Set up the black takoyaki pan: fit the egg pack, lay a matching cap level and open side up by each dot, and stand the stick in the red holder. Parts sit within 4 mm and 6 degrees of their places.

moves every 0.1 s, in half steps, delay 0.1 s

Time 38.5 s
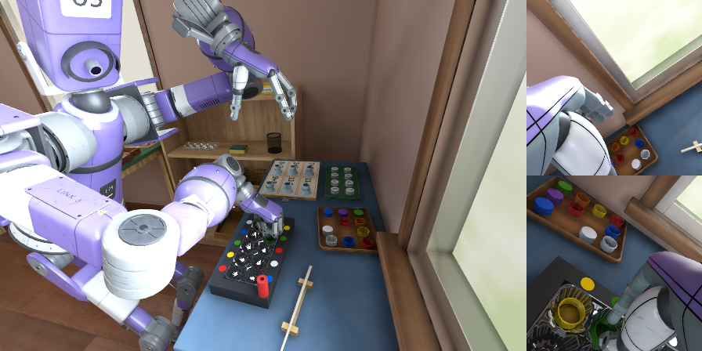C527 R497611378500600501594500467003t515533624i516560625m507543574r490540566e453558313 L497527373500600500404500526096t515512623i521394624m504394625r487393622e487516444

R552464486517510491500
R581478480522512490500
R599490476523514488500i500500501
R605498475523512488500e496504495
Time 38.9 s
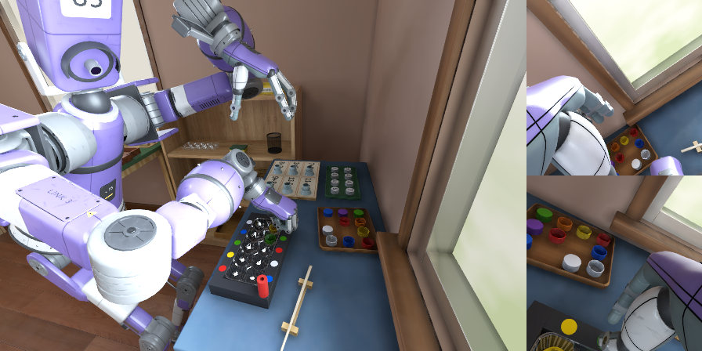C527 R509605376507599513592499460003t515533624i516560625m507543574r490540566e452556310 L497527373500600500404500526096t515512623i521394624m504394625r487393622e487516444

R607500474523512488500e501502503
R607500474524514486500e503504511
R606502476524514486500e505508519
R602502476523512488500e508508526
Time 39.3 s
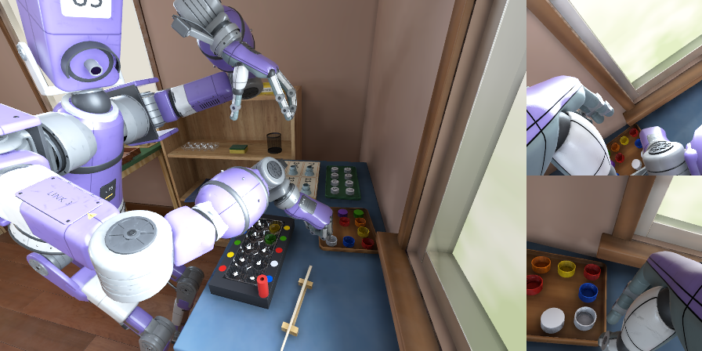C527 R531605371517595528587499451003t515533624i516560626m507543574r490540566e452557311 L497527373500600500404500526096t515512623i521394624m504394625r487393622e487516444

R585510480520510489500e507512527
R565516484518510489500e504514525
R543526490512508491500
R524530495508506493500
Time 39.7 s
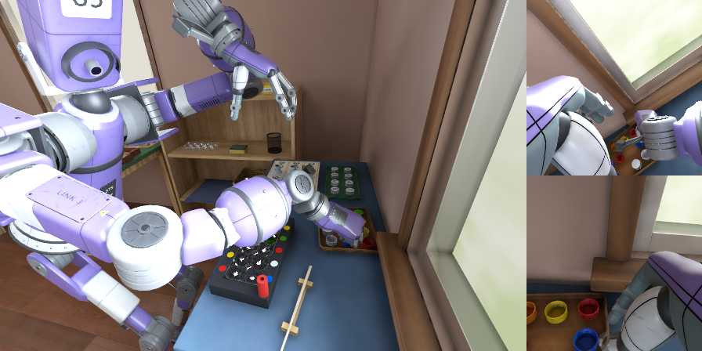C527 R548607367525588539584500445003t515533624i516560626m507543574r490540566e454558316 L497527373500600500404500526096t515512623i521394624m504394625r487393622e487516444

R510522499505504496500
hold
hold
hold
R509512517t500502499i500496499
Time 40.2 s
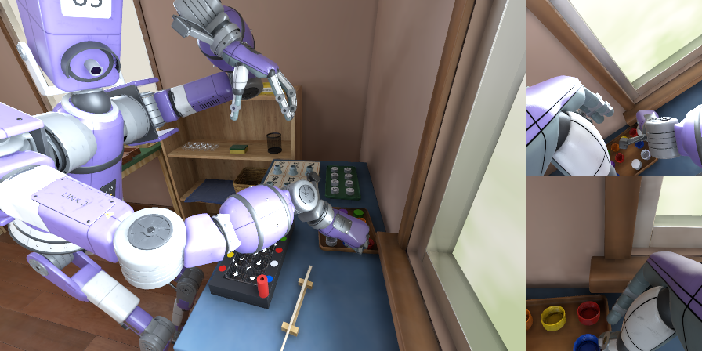C527 R550610367528587541582500443003t515533624i516560626m507543574r490540566e454561318 L497527373500600500404500526096t515512623i521394624m504394625r487393622e487516444

R520524530t500506499i501493498m500500498r500500498
R516532528t500501500i500498500m499500500r500499500
R509532512t500504499i500496499m500500498r500500499
R502522501t500498501i500503501m500500501r500500501
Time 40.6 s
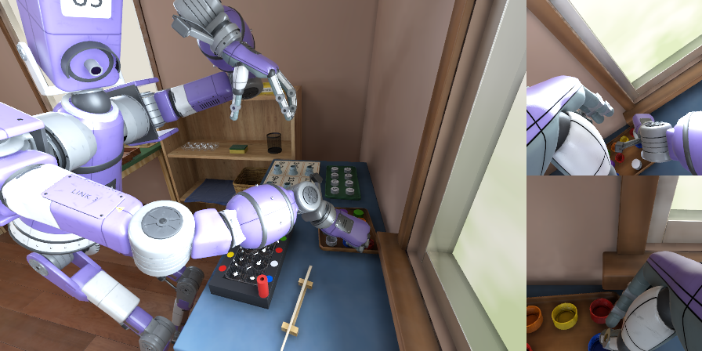C527 R553614371528587541583500444000t515537624i516555625m506543573r490540565e455562325 L498527373500600500404500526096t515512623i521394624m504394625r487393622e487516444

hold
hold
hold
Rt499499500
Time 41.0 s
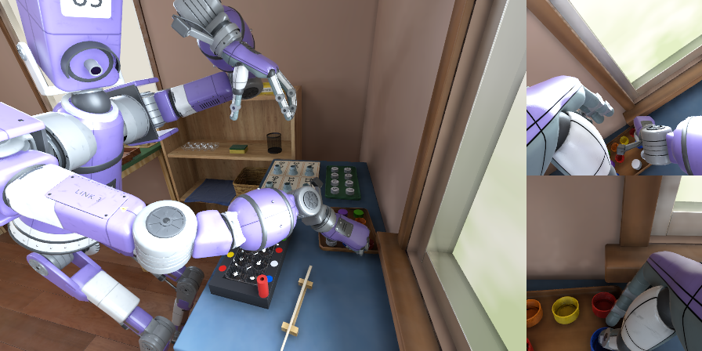C527 R553617371528587541582500443000t516536624i516558626m506543574r490540566e455563327 L497527373500600500404500526096t515512623i521394624m504394625r487393622e487516444

Rt499503500i500497500
Rt499505500i500495500
Ri500495500
Rt499505500i500495500
R500496500t500502499i501496499
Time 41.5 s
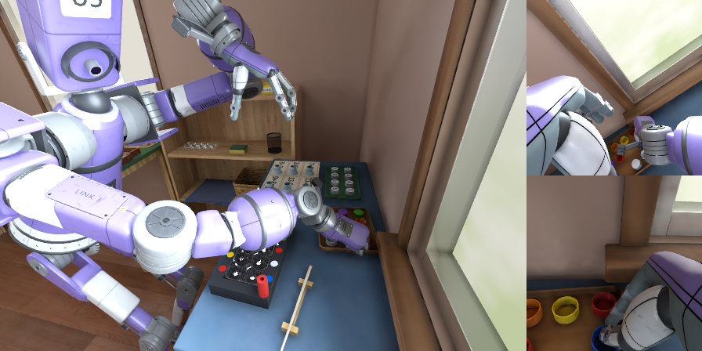C527 R553617371528587541582500443000t516540625i516555626m506543574r490540566e455563327 L497527373500600500404500526096t515512623i521394624m504394625r487393622e487516444

R497478501t500505498i501493497m500500497r500500497
R490456501t500504498i501496498e502482473
R467442504501496498500i500499499m500500497r500500497e496480451
R442446508500492500500i500500499m500500497r500501498e486486436
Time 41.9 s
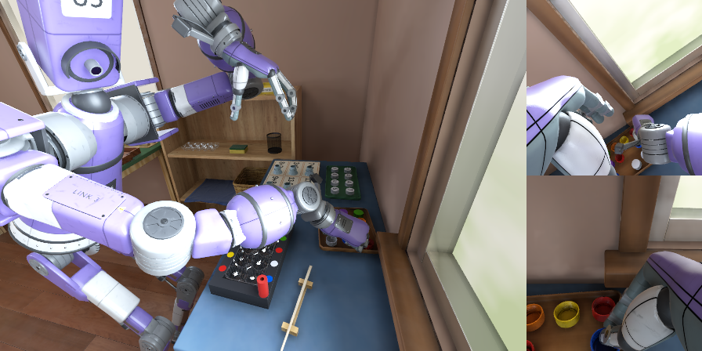C527 R552613371528587541582500443000t515538625i517551625m506543572r490540564e455562324 L498527373500600500404500526096t515512623i521394624m504394625r487393622e487516444

R418466510502490501500r500501498e475500430
R402488513502488501500m500500498e467512433
R397502514500486500500e463516437
R397504514499486502500e464516447
